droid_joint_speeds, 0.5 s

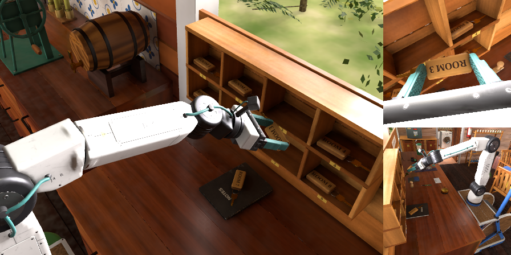R joints 1 -3 110 -60 24 -111, 856 -121 367, 81 -37 -45, -41 -91 0, 79. Camera 271 -510 1008, 46 57 -68, 77 -63 -1

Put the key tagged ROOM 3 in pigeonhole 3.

[-0.01, 0.11, -0.08, -0.06, -0.01, 0.07, 0.38]
